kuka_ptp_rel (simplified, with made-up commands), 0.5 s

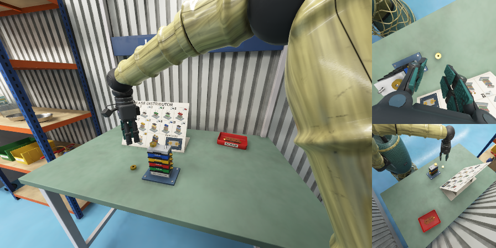R joints 150 -5 51 86 -20 -72 109, 625 222 181, -1 0 -100, 82 58 -1, 44. Torso joints 409. Base. Camera 143 -3 435, 93 -2 -38, -3 -100 0

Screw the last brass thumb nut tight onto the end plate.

PTP_REL {A1 -12.40, A2 3.04, A3 8.99, A4 2.79, A5 -16.32, A6 1.67, A7 -43.37}
